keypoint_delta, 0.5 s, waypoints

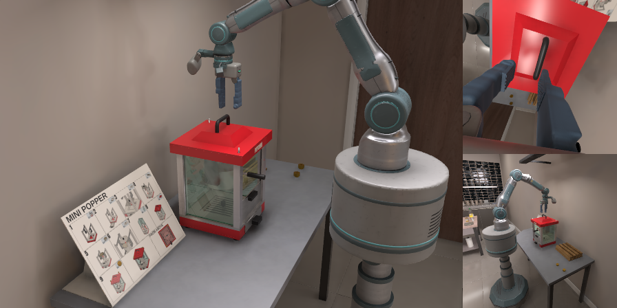R -28 499 1630, 0 100 0, -90 0 44, 44. Base. Camera 959, 0 39 92, 100 0 0

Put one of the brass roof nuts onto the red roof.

R570536587498500494505501506 B500500500
